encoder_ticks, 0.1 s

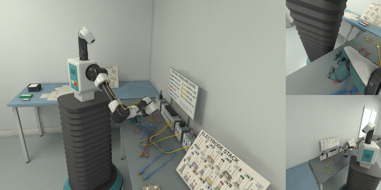R joints -12 55 112 95 -100 -62, 213 -329 69, -42 -2 -91, -4 100 0, 14, tips 17 27 107, 17 67 108, 6 44 74, -10 40 66, -21 39 59. Torso joints 419. Base. Camera -609 -1311 846, 63 68 -37, 74 -67 4
1910,2674,3321,3134,915,1339,14,17,27,107,17,67,108,6,44,74,-10,40,66,-21,39,59,419,0,0,2048

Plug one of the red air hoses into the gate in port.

1909,2676,3320,3136,916,1338,14,17,27,107,17,67,108,7,44,75,-10,40,66,-21,40,59,419,-10,-8,2059
